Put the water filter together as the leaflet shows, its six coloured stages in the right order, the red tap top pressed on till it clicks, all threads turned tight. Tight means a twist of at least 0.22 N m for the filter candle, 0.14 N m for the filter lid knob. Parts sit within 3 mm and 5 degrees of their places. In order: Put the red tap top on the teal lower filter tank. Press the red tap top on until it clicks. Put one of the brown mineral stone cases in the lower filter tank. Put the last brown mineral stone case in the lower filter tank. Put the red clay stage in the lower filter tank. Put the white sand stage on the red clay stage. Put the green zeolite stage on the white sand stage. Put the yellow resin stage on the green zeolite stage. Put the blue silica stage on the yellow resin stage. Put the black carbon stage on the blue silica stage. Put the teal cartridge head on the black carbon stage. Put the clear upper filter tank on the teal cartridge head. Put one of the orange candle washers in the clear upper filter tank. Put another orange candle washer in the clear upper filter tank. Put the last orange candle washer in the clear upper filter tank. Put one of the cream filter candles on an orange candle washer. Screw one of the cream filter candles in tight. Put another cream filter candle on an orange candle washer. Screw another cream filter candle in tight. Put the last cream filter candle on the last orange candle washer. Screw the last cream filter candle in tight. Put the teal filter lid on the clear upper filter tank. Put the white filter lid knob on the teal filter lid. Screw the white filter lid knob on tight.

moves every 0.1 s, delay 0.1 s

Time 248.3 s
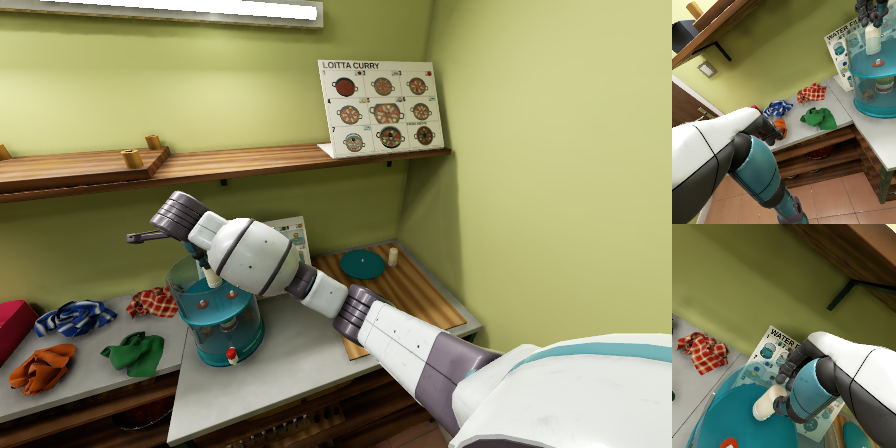C531 R407610388496599510454489588019t521538653i533578655m509577655e522614343 L356616281501600501555500417119t521513652i530370654m506370654e363596148 E467531

R506499502500447501500i501500500
R503499503499449501500
R500501503499452501500
R499501504499454502500
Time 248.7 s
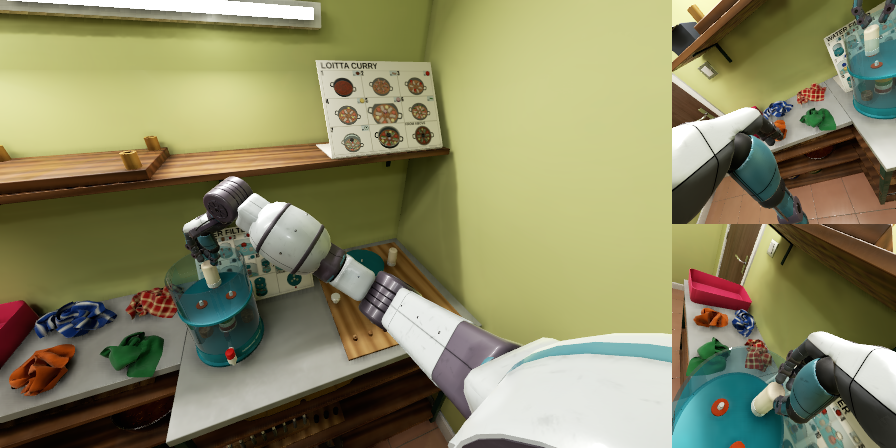C531 R407610389491599505406490531020t521538653i534578655m509578655e534609349 L356616281500600501555500417119t521513652i530370654m506370654e362596148 E467531

R500506503499468502500
R501512501498486501500
R501513500
hold
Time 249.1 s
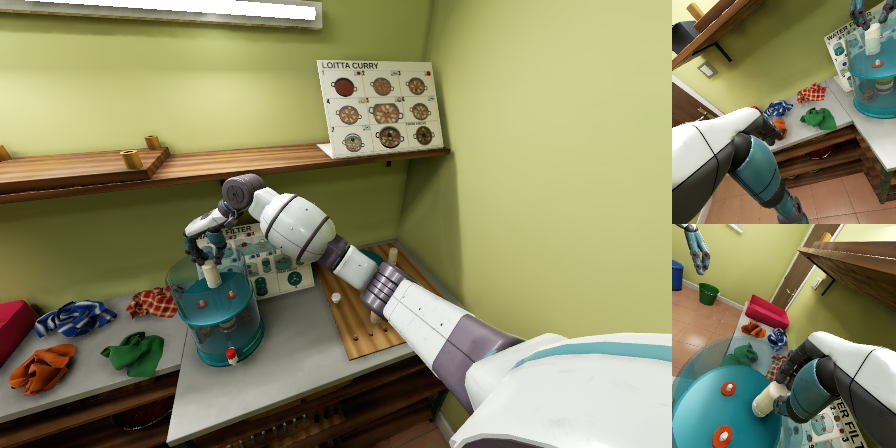C531 R407612390488599502401488502020t521538653i534579655m509578654e534607351 L355616281500600501555500417119t521513652i530370654m506370654e362596148 E467531

R501509498499514499500
R501509497499532499500i499499500
R502509496499542499500
R501508496499547498500
